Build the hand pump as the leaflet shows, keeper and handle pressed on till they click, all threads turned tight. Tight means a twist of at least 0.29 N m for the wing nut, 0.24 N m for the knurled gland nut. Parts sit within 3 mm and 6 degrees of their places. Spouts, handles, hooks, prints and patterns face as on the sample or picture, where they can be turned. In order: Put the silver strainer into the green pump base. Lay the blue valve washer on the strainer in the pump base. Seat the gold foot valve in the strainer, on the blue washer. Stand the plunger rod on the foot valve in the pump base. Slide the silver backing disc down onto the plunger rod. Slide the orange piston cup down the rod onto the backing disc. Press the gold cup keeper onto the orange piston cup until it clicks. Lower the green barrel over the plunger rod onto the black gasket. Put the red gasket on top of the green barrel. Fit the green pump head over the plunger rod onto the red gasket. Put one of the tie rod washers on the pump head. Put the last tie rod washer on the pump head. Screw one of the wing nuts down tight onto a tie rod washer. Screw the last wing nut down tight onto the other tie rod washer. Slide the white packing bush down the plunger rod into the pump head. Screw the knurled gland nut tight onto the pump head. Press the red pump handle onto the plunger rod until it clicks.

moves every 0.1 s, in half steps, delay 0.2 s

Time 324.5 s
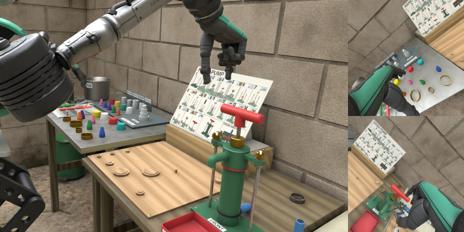C516 R526520416507600500573495568039t515509624i515584626m507544574r490540566l479539559e450516353 L390563575500600500419500441096t515512623i521394624m504394625r488393622l472396602e299558547

hold
R500498500
hold
hold
hold
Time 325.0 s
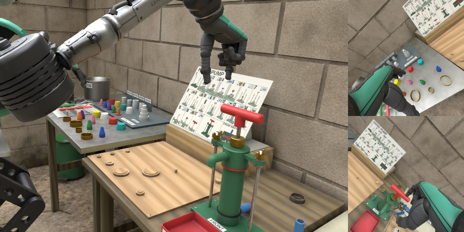C516 R526520416507600500573495568039t515509624i515584626m507544574r490540566l479539559e451516353 L390563575500600500419500441096t515512623i521394624m504394625r488393622l472396602e299558547

hold
hold
hold
hold
hold
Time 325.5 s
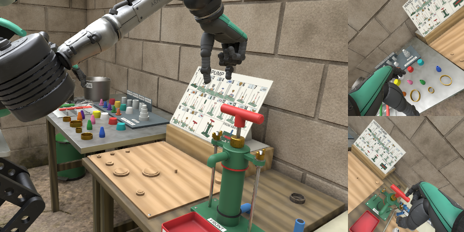C516 R526520416507600500573495568039t515509624i515584626m507544574r490540566l479539559e451516353 L390563575500600500419500441096t515512623i521394624m504394625r488393622l472396602e299558547

done
